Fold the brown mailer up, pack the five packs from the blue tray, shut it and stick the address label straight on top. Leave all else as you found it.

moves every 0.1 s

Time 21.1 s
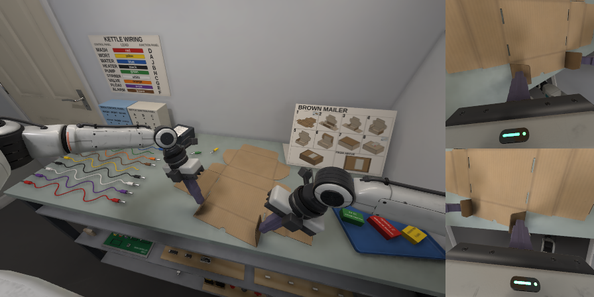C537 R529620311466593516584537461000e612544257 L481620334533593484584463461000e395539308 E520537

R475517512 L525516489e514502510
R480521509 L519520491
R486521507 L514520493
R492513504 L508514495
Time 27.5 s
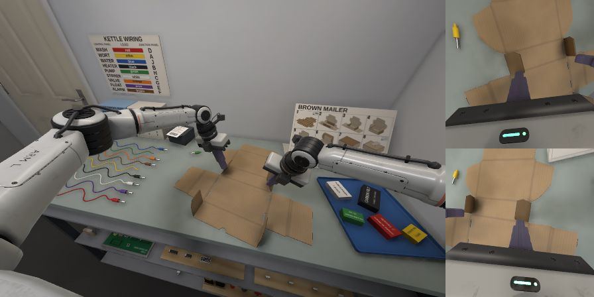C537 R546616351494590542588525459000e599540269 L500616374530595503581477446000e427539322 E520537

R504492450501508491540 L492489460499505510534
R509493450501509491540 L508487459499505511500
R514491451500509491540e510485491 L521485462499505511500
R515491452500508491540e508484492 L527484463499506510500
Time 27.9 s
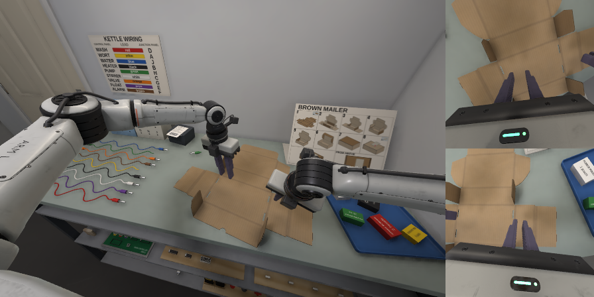C537 R550612329511589544585515449025e605533264 L505610357515599501579489440034e427532322 E520537

R515491452501508491528e506486493 L527484462499505510500
R514490451501509490500 L526484462500505511500
R514490451500509490500 L524486465500505510500e537484499
R515490452500509490500 L515491479499503506500
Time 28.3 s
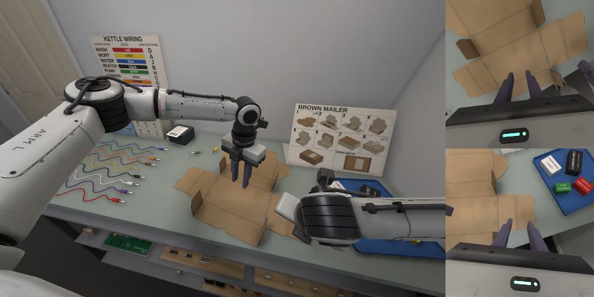C537 R555608308528585544579505439042e606528262 L515603342500600501575500434034e442525322 E520537

R514491455500508491500 L505497493
R508495472500505494500
R503498490
hold
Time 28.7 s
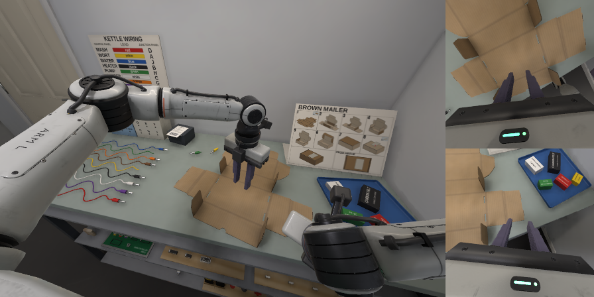C537 R558606298536583543576500435042e605527263 L516603341500600500575500434034e444524322 E520537

hold
B500500501
B500500510
B500500526
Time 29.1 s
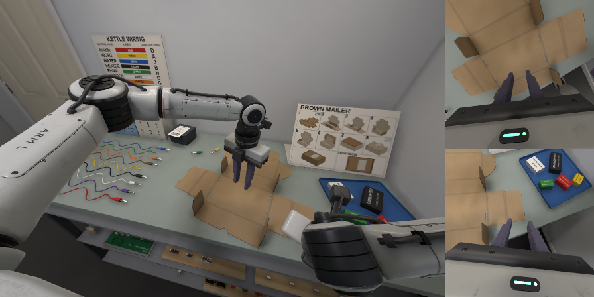C537 R558606299537583542575500434042e605527262 L516603341500600500575500434034e445524322 E520537

R499500501 B500500544
L498500501 B500500556
B500500561
L499500500 B500500559
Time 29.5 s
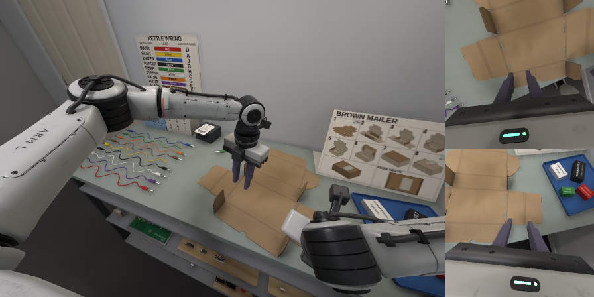C537 R558606299537583542575500434042e606527261 L516603341500600500575500434034e447524323 E520537

B500500551
B500500537
L501500499 B500500518
hold
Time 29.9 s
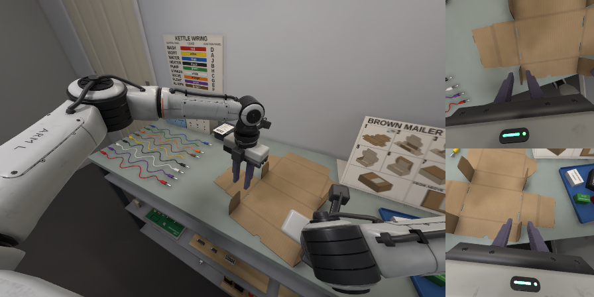C537 R558606299537583542575500434042e605527263 L516603341500600500575500434034e444524322 E520537

R502500499 L502500499
L501500500
R500500500
hold
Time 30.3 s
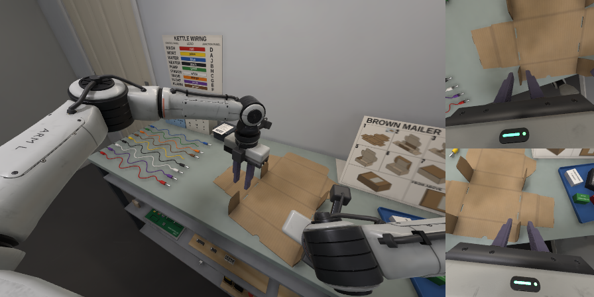C537 R559606299537583542575500434042e605527263 L516603341500600500575500434034e444524322 E520537

hold
hold
E488505
E462517
E431530
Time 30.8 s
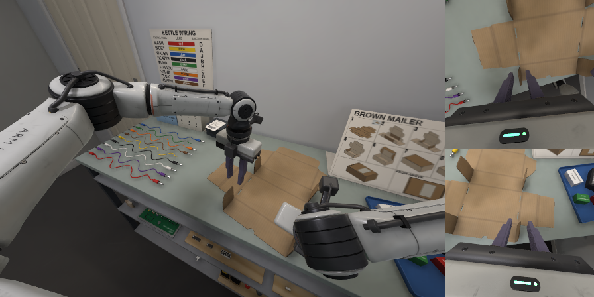C539 R552605304533583545581500441042e602526272 L506602343500600500581500441034e436524317 E515539

E412539
E413538
E437528
hold
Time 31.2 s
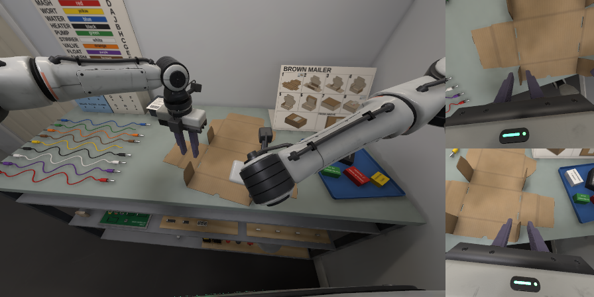C547 R525602319516583554596500471042e582523306 L468600340500600500596500471034e411521293 E496547

hold
hold
hold
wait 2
R499516497507500498500
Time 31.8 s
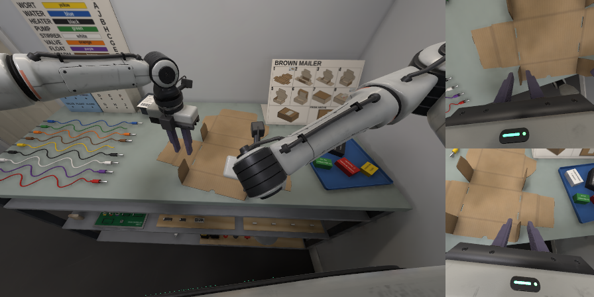C548 R523602320515583554597500474042e580523308 L465599339500600500596500474034e410521291 E494548

R499532494515500496500
R498538492518500495500
R497535494517500496460e449539503
R496521497510500498460 L500500499
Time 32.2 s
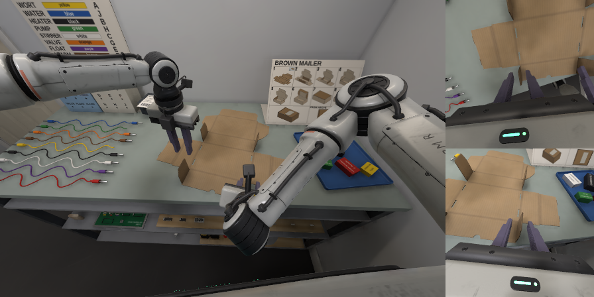C548 R522617317520567572596500474042e561538311 L465600339500600500597500474034e410521291 E494548

R496507499503500499460
R498501500500500500463
hold
hold
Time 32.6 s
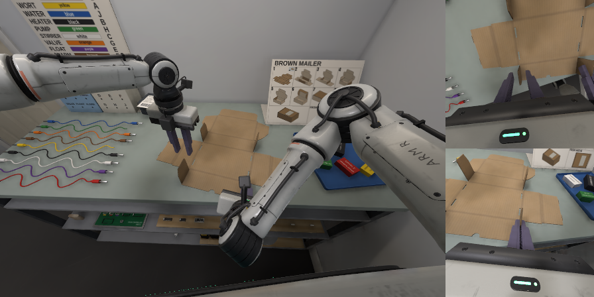C548 R521619317520564574596500474002e557540311 L465600339500600500596500474034e409521291 E494548

R500499500499500500500
R501498502492500501500
R502497505485500503500
R501496504482500505500
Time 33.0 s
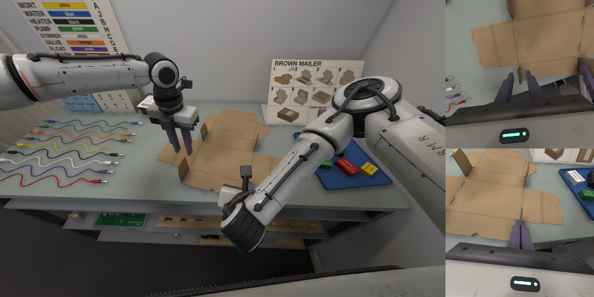C548 R521618318518573566597499474002e565536312 L465600339500600500597500474034e409521291 E494548

R500497501481500506500 L500500499
R500498499481500506500
R500498499481500505500
R500499499480500505500e529491491
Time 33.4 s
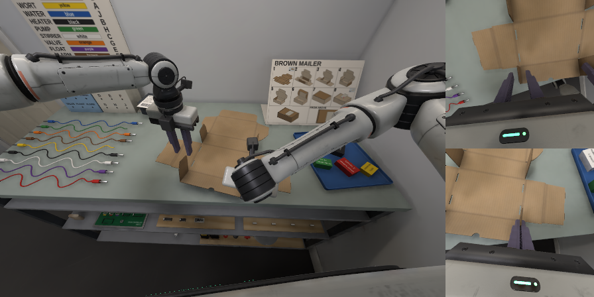C548 R521616319512589544597500474002e581530309 L465600339500600500597500474034e409521291 E494548

R500499500480500505500
R500500500480501505500
R500500500481501506500
R500501500481500506500
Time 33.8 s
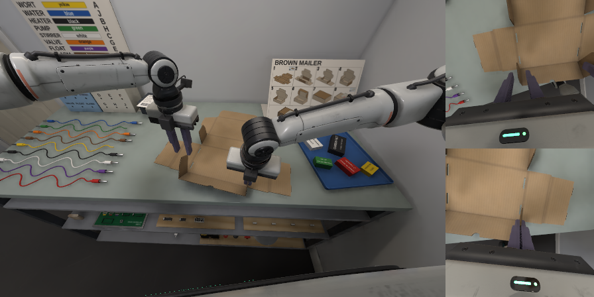C548 R521615319505598517596500474002e590529305 L465599339500600500596500474034e409520291 E494548

R500502500481500505500
R500502499480500505500
R500503499480500505500
R501504499481500505500e499510501
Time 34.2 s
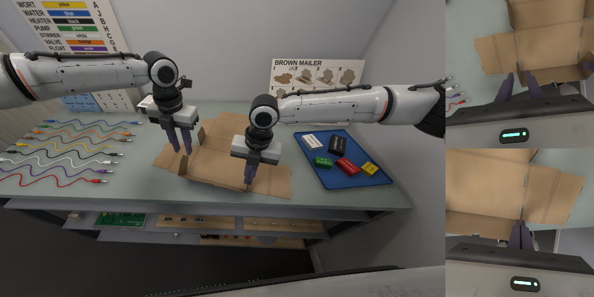C548 R521615319497599488597500474002e593533304 L465599339500600500597500474034e409520291 E494548

R500504499481500505500
R500505499481500505500
R500506498481500505500
R500506498482500505500
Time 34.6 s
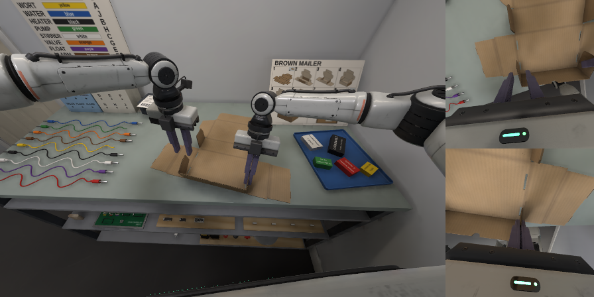C548 R521617319489591461596500474002e590539306 L465600339500600500597500474034e409521291 E494548

R500507498482499504500
R500507499482499504500
R500507499483500504500
R501505499490500503500
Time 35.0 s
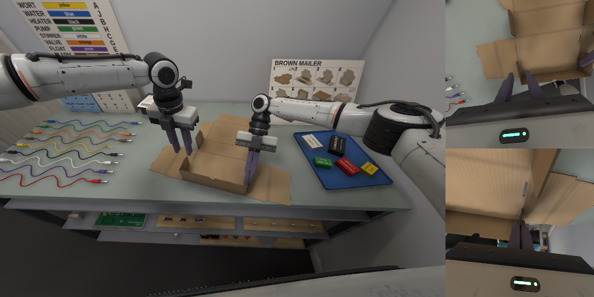C548 R521619319483576438596500474002e581548307 L465600339500600500596500474034e409521291 E494548

hold
hold
hold
L498513503
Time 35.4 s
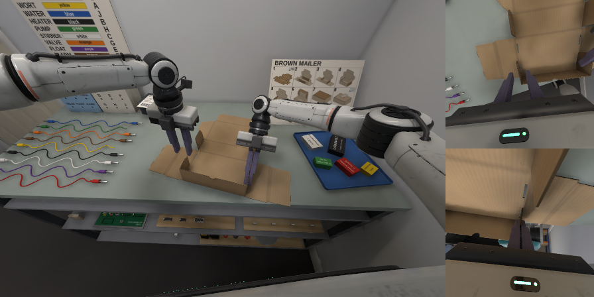C548 R521619319482574436596501474002e580549308 L465600339500600500596500474034e409521291 E494548

L496527506
L497533504500501500500
L500532501
R501503499500500499500 L502527500
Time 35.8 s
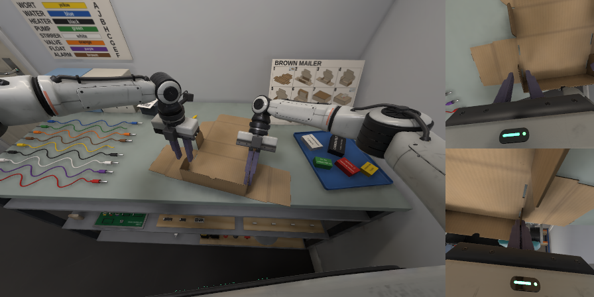C548 R521619319482574436596501474002e580549308 L464612340500600500596500473034e410528292 E494548

L503521500
L502512500e504502502
Le501497500
hold
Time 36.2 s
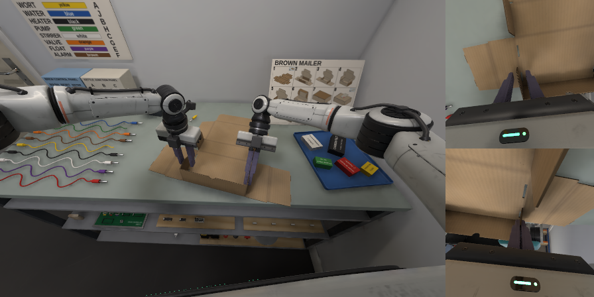C548 R521619319482574435596501474002e580549308 L465618340500600500596500473034e411530293 E494548

L500499500500500500466
hold
hold
hold
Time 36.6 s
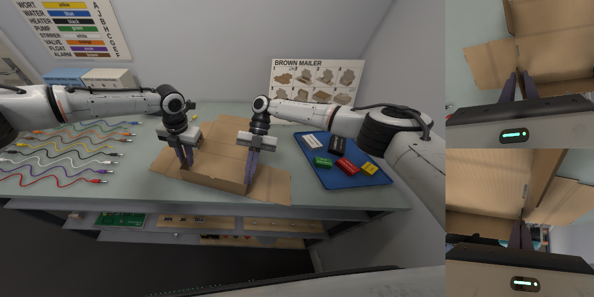C548 R521619319482574435596501474002e580549308 L465618340500600500596500473011e411529293 E494548

hold
hold
R501503499500499499528
hold
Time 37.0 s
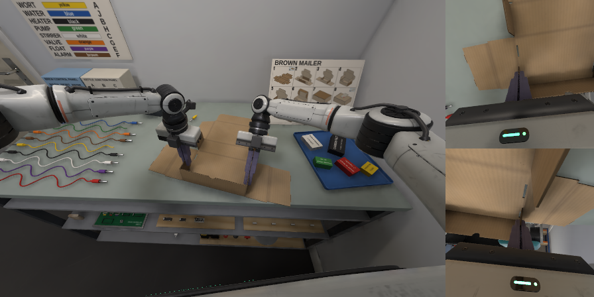C548 R521619319482574435597501474002e580549308 L465618340500600500596500473002e411529293 E494548

hold
hold
R500500500500500500500
hold
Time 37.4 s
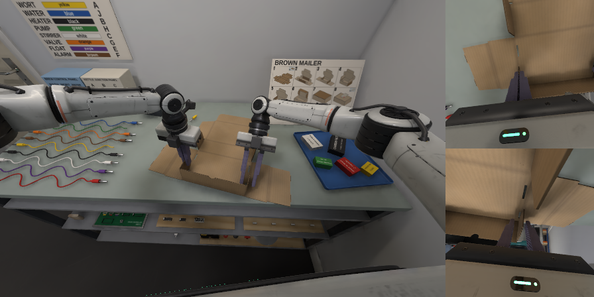C548 R521620319482574435597500474030e580549308 L465618340500600500596500473002e411529292 E494548

R501497503501500500510
R505484515508501501500e512483499
R509470529515502502500e523471496
R513471539519503503500e523474495
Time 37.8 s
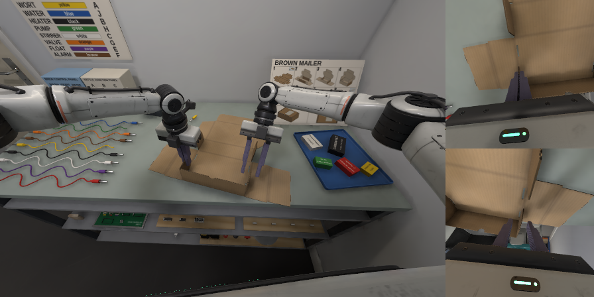C548 R524611327479583448596507473040e585542307 L465618340500600500596500473002e411529293 E494548

R517479544519503504500e520481495
R520487548518503504500e516485494 L500501500
R521491548518502503500 Le500502500
R520493549519502503500
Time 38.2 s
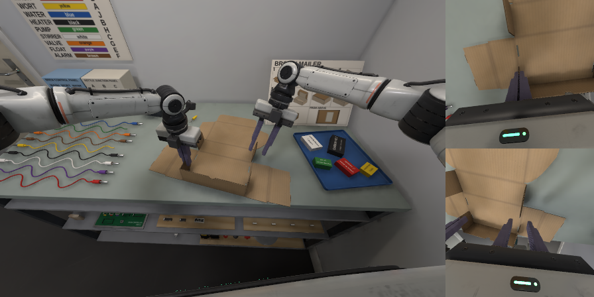C548 R532606348473593473594520473040e592536305 L465618340500600500596500473002e411529293 E494548

R519495545518503503500
R512495529511502502500
hold
R500500501501500500500
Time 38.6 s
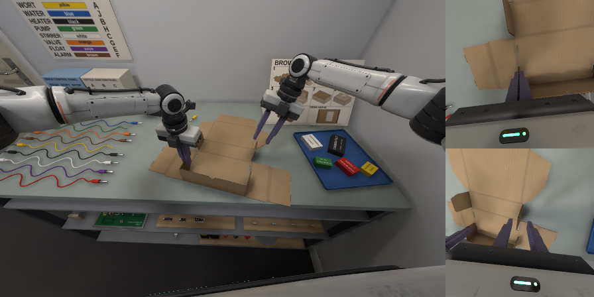C548 R536604358470594486593526474040e595535303 L465618340500600500596500473002e411530292 E494548

hold
hold
R496515502496499501500e487506506
R493530505491498502500e469515513
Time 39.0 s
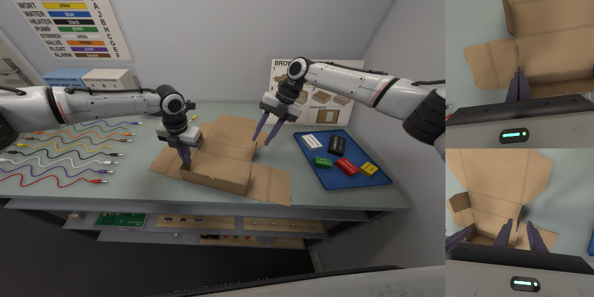C548 R535609359469593482593526474040e594537304 L465618340500600500596500473002e411530293 E494548

R492536506490497503500
R492532506491497503500
R497521503494498502500
R502509500
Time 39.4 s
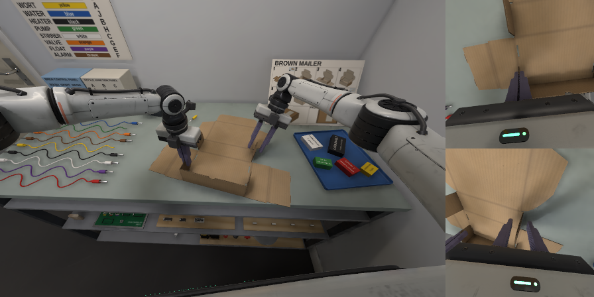C548 R533620360466589470593526474040e576546309 L465618340500600500596500473002e411530292 E494548

R505501499
hold
hold
R500500501500501500460
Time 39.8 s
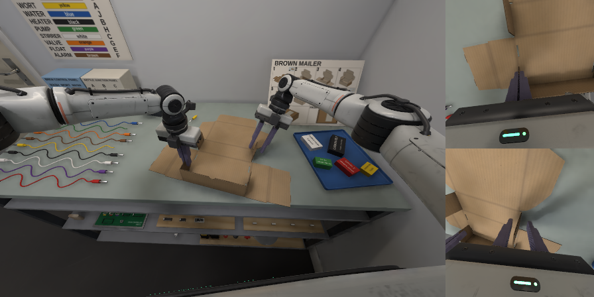C548 R534620360467590471593526474040e577546309 L465618340500600500596500473002e411530292 E494548

hold
hold
hold
hold
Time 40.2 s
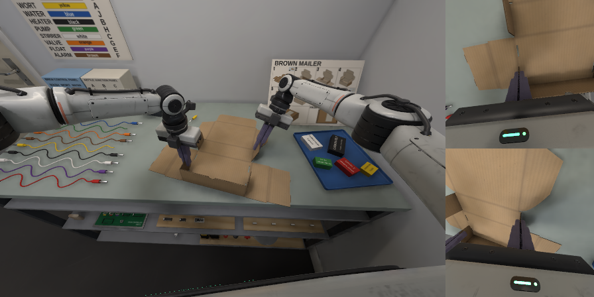C548 R534620360466590471593526473002e577546309 L465618340500600500596500473002e411530292 E494548

hold
hold
R499499499502500498500
R499497498506500496500
R498496497508500495500
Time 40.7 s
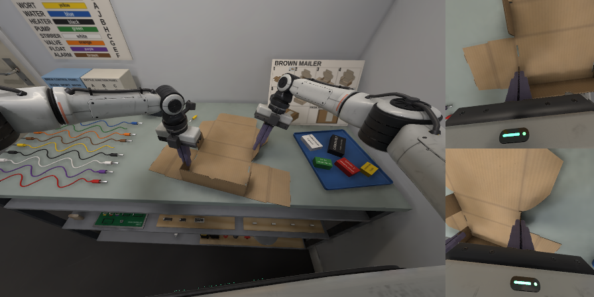C548 R534619360470592475594524474002e582544308 L465618340500600500596500473002e411530292 E494548

R499496497508500495500
R498497497508500496500
R498497497508500496500
R498497497508500496500
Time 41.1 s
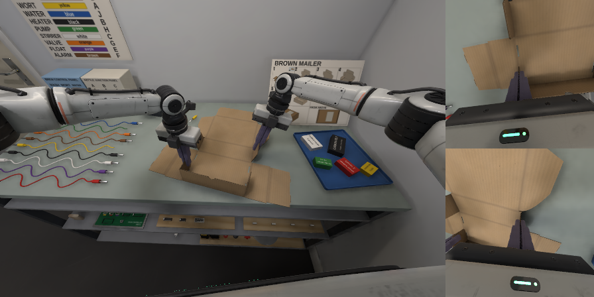C548 R533618359477596487595520477002e590540306 L465618340500600500596500473002e411530293 E494548

R498496497509500495500e513488495
R497496497509500495500e511486495
R497497497509501496500
R498497497509501496500
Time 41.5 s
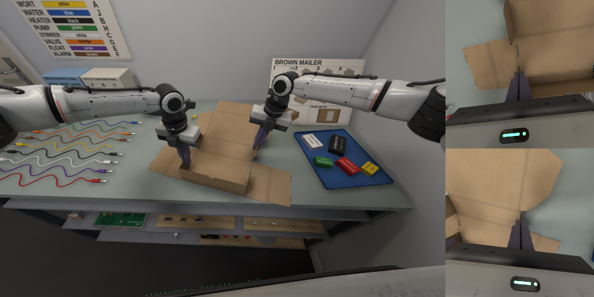C548 R533615357484599500596515478002e594534304 L465617340500600500596500472002e411530292 E494548

R498497497509500496500
R498497497508500495500
R498498496508501495500
R497498496509501496500
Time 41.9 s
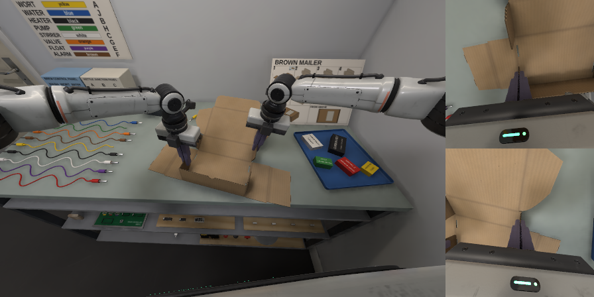C548 R532614356492599513597511478002e596531303 L465617340500600500596500472002e411530292 E494548

R497498496509501496500
R497498496508501496500
R497499496508501496500
R497499496509501496500
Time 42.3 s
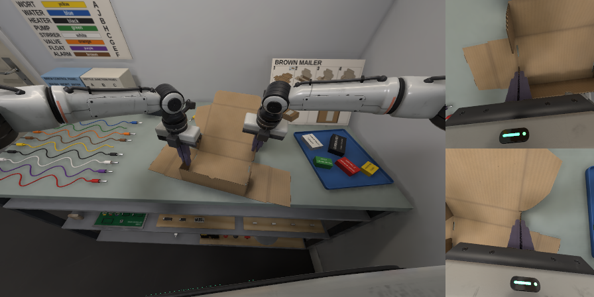C548 R531613354498597524597508477002e596529303 L465617340500600500596500472002e411530292 E494548

R497499495509501495500
R497499495508501496500
R497499495508501496500
R497500495508501496500
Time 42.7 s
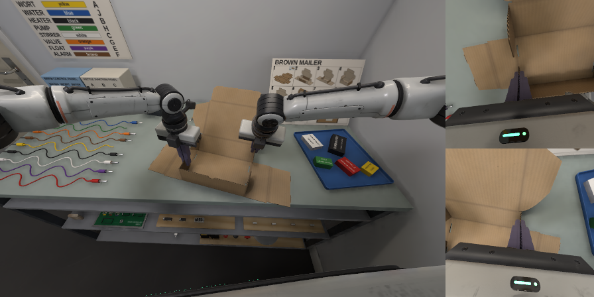C548 R530612352506592539597504475002e594527304 L465617340500600500596500472002e411530292 E494548

R497500495508501496500
R497500494511502495500
R497501492515502494500
R496501490517501493500
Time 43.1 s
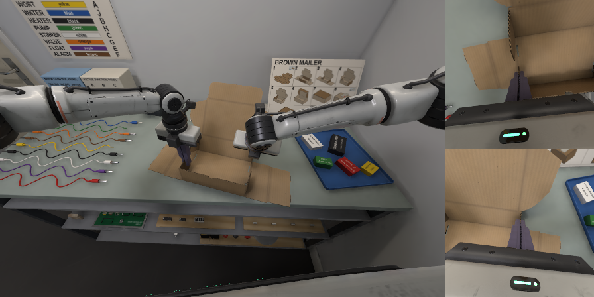C548 R529611349515582555596501473002e589528306 L465617340500600500596500473002e411530292 E494548

R497502490517500494500e477506509
R497503490516500495500
R497504490516500495500
R497505490517500494500
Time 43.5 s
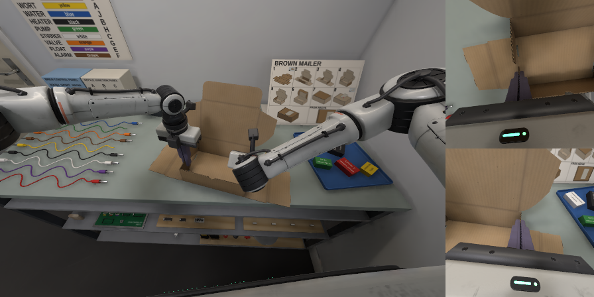C548 R528612345522563575596500472002e578534310 L465618340500600500596500472002e411530293 E494548

R497505490517500495500
R497506491516499495500
R497507491516499495500e468525500 L501500500500500500534
R497505494511500496500
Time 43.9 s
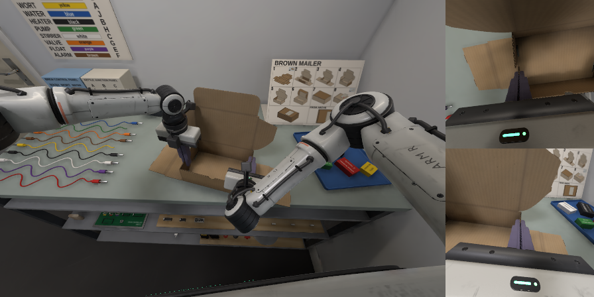C548 R527613341525537589596500473002e563545311 L465618340500600500596500472002e411530292 E494548

R498504497
R499503499
hold
hold
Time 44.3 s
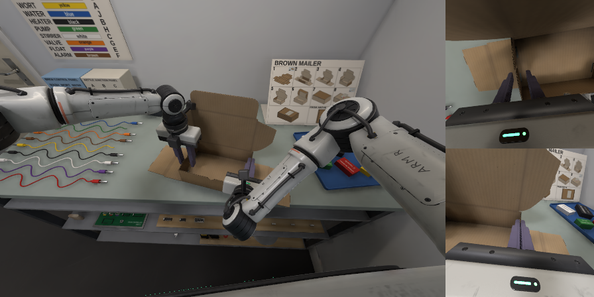C548 R526614341526534590596500473002e561546311 L465618340500600500596500472036e411530293 E494548

hold
L499501502
L498501506
L500503511
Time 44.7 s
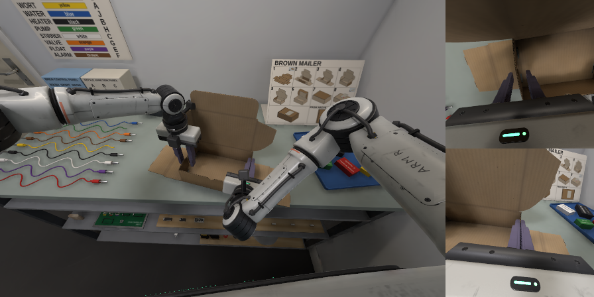C548 R526614341526534590596500473002e561547311 L465618341500600500596500473036e411531293 E494548

L503504515
L505504512
L504502505
L502500501
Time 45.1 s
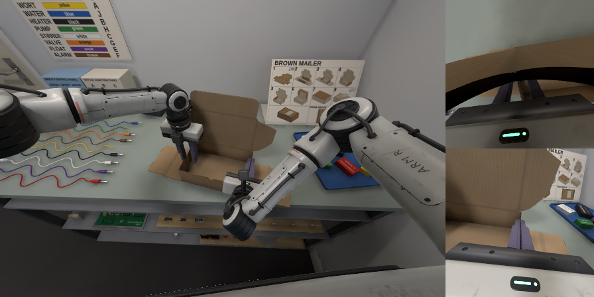C548 R526614340526534590596500473002e561547311 L466620346500600500596500473036e415533294 E494548

hold
L500500500500500500464
hold
hold
hold
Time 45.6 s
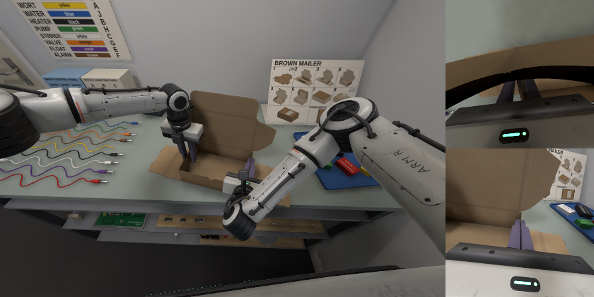C548 R526614340526534590596500473002e561547311 L467619346500600500596500473015e415532294 E494548

hold
hold
hold
hold
R501503500492500502500
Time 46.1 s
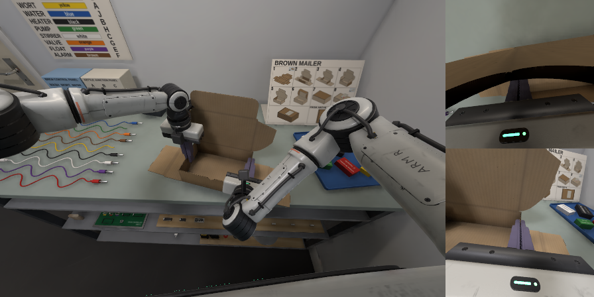C548 R526614341526535590596500473002e561547311 L466619346500600500596500473002e416532294 E494548

R501502500486500504520
R500502499487500503500
R500501499
hold
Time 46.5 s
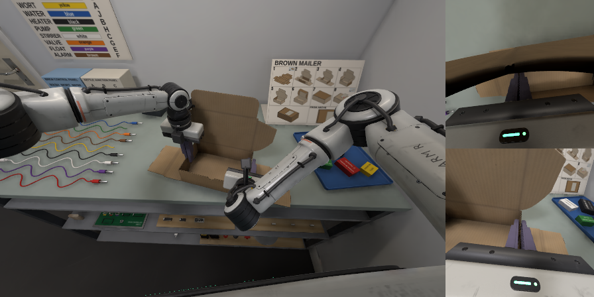C548 R526614340524546585596500473018e567543311 L467619346500600500596500473002e416532295 E494548

hold
hold
R501498501498500501500
R501486501493500503500
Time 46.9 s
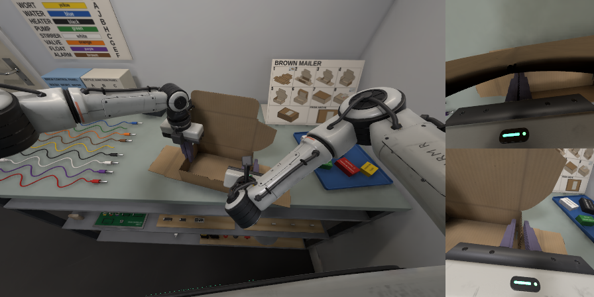C548 R527613340524550584596500473022e568542311 L467619346500600500596500473002e415532294 E494548

R502475500487500504500e529468498
R509477495483499505500e538466492
R517487489483499506500e547474487
R522499486483500506500
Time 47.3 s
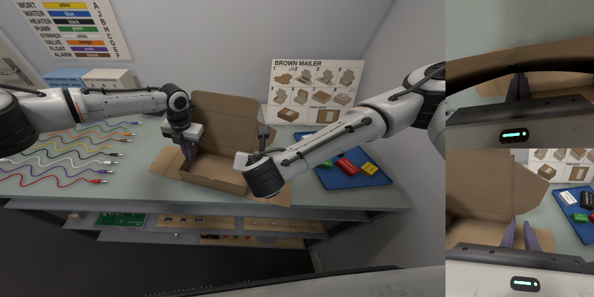C548 R532605337518570569596502474022e584529308 L467619346500600500596500473002e415532294 E494548

R525508485483500506478
R526513484483500506500
R525513484484500506500
R525513484484499506500
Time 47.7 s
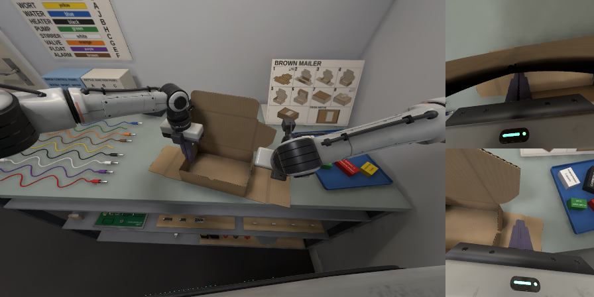C548 R543610330510586550596504473000e604528298 L467619346500600500596500473002e415532294 E494548

R525513484483499506500
R526513484483500505500e533498470
R526512484483500505500
R525512484483500506500
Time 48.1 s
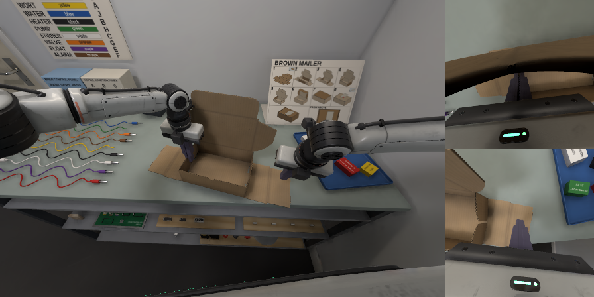C548 R553615324503596529596505473000e619528284 L467619346500600500596500473002e415532294 E494548

R525513484483499506500
R525513484483499506500
R524512485484500505500
R515507491491500503500
